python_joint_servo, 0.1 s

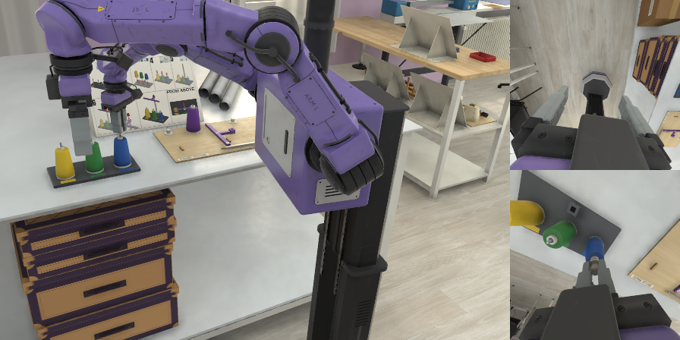R joints 122 -5 -55 93 76 -72 -9, 457 -518 1023, 0 0 -100, -64 -77 0, 15. L joints 151 -4 19 63 28 -107 53, 555 114 1288, 0 0 -100, 0 -100 0, 94. Torso joints 823. Base. Camera 532 1013 1689, -29 -83 -48, -95 31 4
right.servo_j([2.122, -0.088, -0.962, 1.626, 1.323, -1.265, -0.166])
right.gripper.move(0.015)
left.servo_j([2.629, -0.066, 0.328, 1.093, 0.493, -1.871, 0.918])
left.gripper.move(0.094)
torso.move(0.823)
base.move(0.000, 0.000, 0.000)

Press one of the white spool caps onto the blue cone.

right.servo_j([2.112, -0.083, -0.955, 1.625, 1.326, -1.250, -0.174])
right.gripper.move(0.000)
